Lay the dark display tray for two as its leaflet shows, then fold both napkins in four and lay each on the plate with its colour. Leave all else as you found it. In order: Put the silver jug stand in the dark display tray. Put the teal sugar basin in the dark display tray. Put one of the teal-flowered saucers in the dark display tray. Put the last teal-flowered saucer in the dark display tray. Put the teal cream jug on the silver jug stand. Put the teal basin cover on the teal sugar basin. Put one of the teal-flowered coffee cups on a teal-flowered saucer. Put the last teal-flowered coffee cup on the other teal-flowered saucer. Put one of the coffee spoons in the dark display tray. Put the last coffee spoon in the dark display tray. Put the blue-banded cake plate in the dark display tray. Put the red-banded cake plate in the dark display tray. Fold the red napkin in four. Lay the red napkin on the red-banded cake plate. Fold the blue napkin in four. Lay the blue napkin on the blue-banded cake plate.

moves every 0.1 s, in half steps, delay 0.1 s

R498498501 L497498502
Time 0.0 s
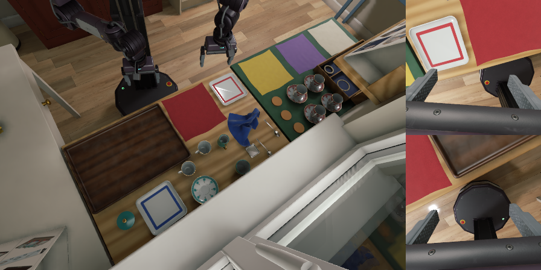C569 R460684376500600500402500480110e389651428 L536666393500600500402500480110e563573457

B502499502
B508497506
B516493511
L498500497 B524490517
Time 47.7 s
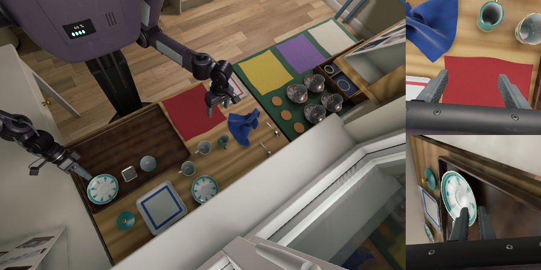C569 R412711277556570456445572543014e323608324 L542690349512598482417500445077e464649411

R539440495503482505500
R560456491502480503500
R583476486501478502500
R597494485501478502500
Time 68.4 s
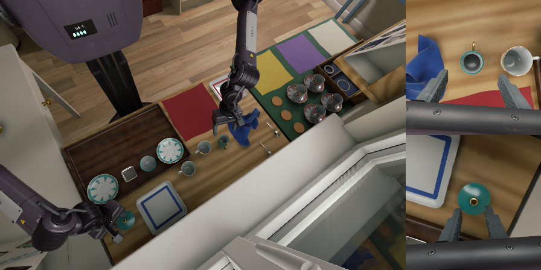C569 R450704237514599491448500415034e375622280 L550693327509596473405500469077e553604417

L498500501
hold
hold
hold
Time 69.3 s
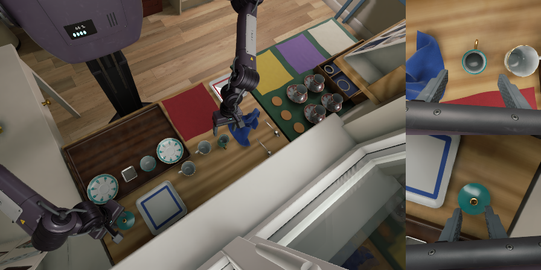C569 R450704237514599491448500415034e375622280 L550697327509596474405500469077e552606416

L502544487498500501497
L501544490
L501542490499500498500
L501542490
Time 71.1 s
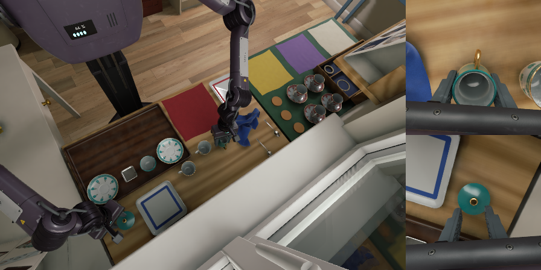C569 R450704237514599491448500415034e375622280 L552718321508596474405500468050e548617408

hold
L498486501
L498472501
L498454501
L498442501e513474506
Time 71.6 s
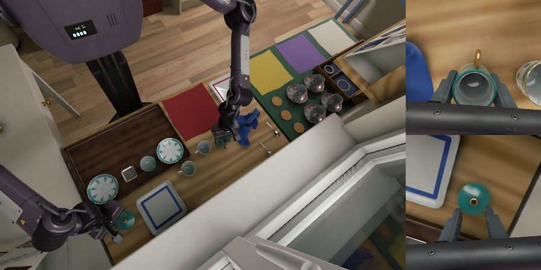C569 R450704237514599491448500415034e375622280 L552714321509596474405500468050e549616408

L499436503
L497436502
L490440499
L482446494
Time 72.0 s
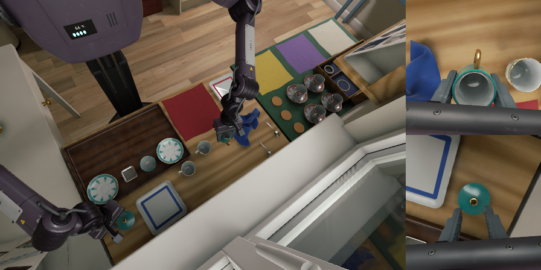C569 R450704237514599491448500415034e375621280 L551700321509596474405500468050e551610411

L469456488
L455468483
L432480474
L412490467
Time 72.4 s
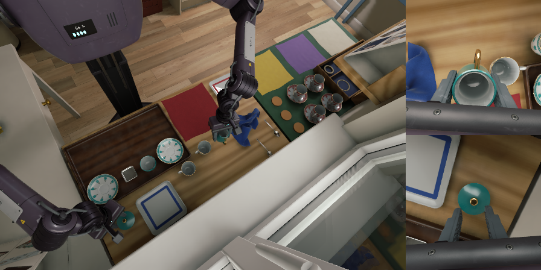C569 R450704237514599491448500415034e375621280 L544692318508596474405500468050e552609409

L401494465
L398496464e481534434
L397498462e477534428
L400498463e470534424
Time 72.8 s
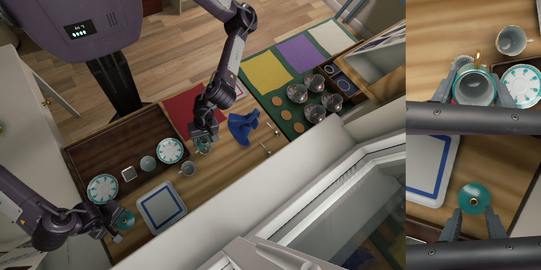C569 R449704237514599491447500415034e375621280 L522691310509596474405500468050e549616398

L400498463
L400496463e463520417
L398498464e469498407
L400498463e469480399
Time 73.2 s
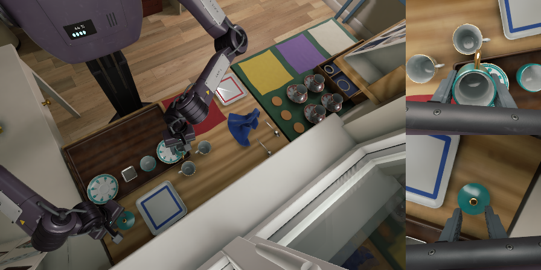C569 R449704237514599491447500415034e375621280 L500691301509596474405500468050e541623381

L401496465e461478402
L401496465e450478407
L402498466e438490418
L402496466e428498429
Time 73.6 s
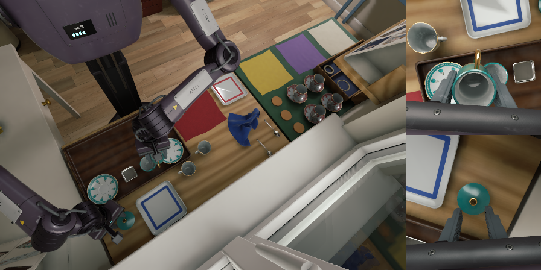C569 R449704237514599491448500415034e375621280 L478691292509596474405500468050e532618359

L402496466
L404498465
L418506473
L435514479
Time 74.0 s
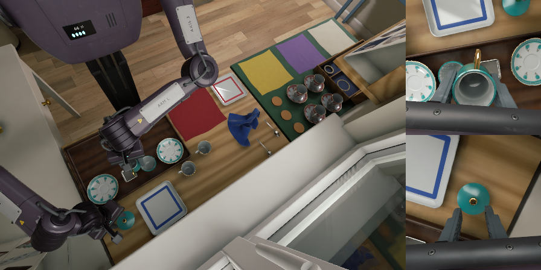C569 R449704237515599491447500415034e375621280 L457691284509596475405500468050e514619345

L459524487
L477532493
L489540497
L497548502
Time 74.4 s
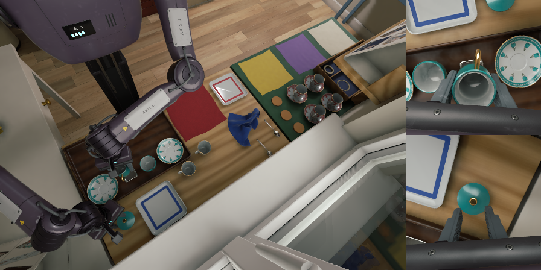C569 R449704237514599491448500415034e375622280 L449698281509596475405500468050e504620341

L499552503
L501552502
L499542503
L500528504
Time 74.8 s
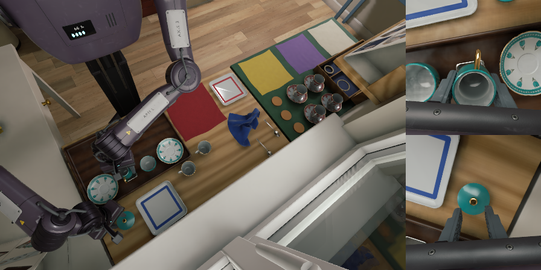C569 R449704237514599491448500415034e375621280 L449709281509596475405500468050e502623343

L500512504
hold
hold
L501504502
L503512501497500499500
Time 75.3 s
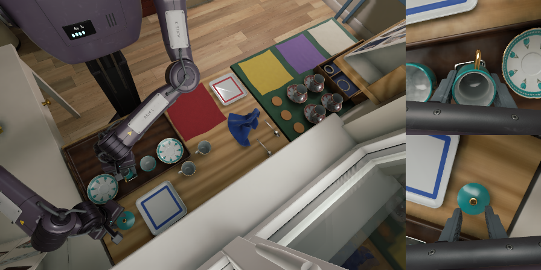C569 R449704237514599491448500415034e375621280 L448712281509596474405500469050e502624344

L502514503
L502512503
L502506503
hold
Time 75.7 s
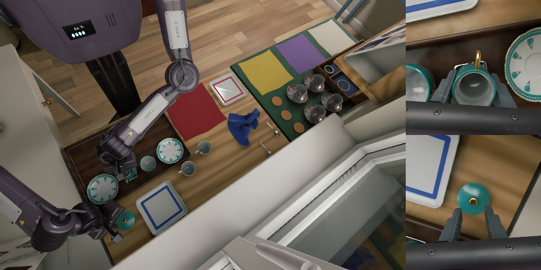C569 R449704237514599491447500415034e375621280 L449715281509596473405500468050e501625344

hold
L500502504501500502515
hold
hold
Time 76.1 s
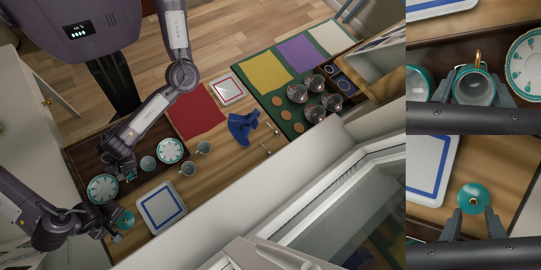C569 R449704237514599491448500415034e375621280 L449715281508596473405500468050e501625344

hold
L501498502
hold
hold
hold
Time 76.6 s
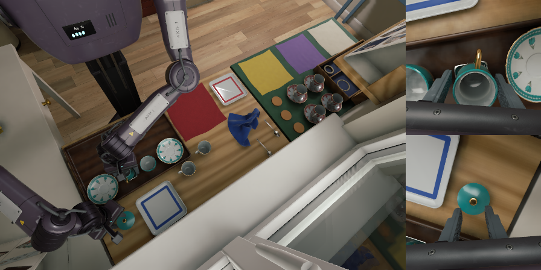C569 R449704237515599491448500415034e375622280 L449716281508596473405499468065e502625344

L499486503
L499472506
L500458507
L501450509
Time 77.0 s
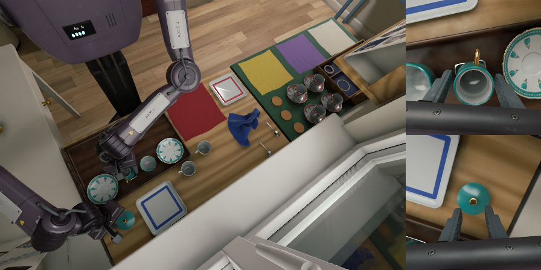C569 R449704237515599491448500415034e375621280 L449712281508596473405499469065e502624344

L499444510
L499442510e504486491
L508446509
L521450508499500498505
